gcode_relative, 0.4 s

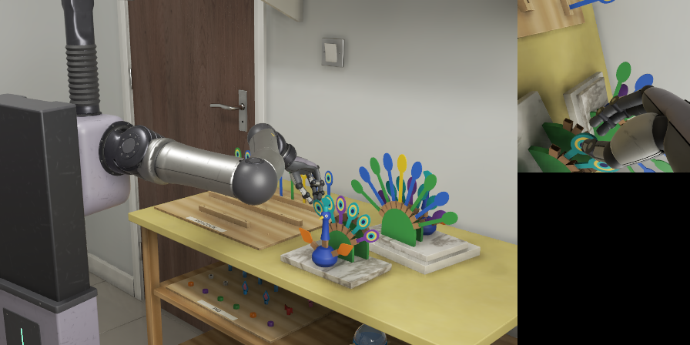R 429 -363 148, -1 -46 -89, 99 -13 6, 13, tips 13 27 104, 20 53 105, 6 52 105, -9 35 50. Base. Camera -918 -1205 660, 77 58 -27, 60 -80 -1

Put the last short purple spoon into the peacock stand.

G91 G1 X30.2 Y58.1 Z8.1 A7.4 B-0.2 C0.0 S13.7
M100 (middle) -0.9 -1.0 -0.3
M100 (ring) 0.0 -1.7 3.7
